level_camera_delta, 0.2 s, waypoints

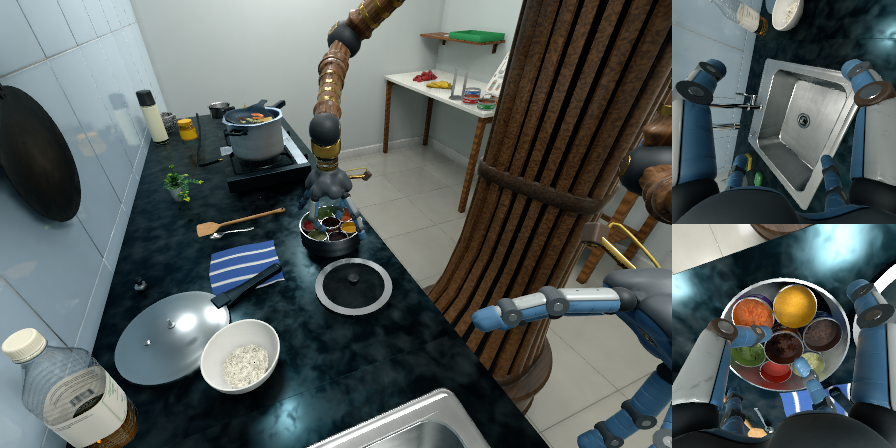R -36 556 783, 0 100 0, -63 1 -77, 54, tips 0 -37 178, 116 0 177, -1 37 178, -128 0 171. L 218 360 180, -77 63 -10, 10 26 96, 195, tips 0 110 179, 110 0 179, 0 -110 179, -110 0 179. Base. Camera 619, -2 59 81, 100 4 0

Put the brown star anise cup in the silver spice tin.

R500504500500500500486t500500500i501500500m501498498r500500500 L500500500 B500500500
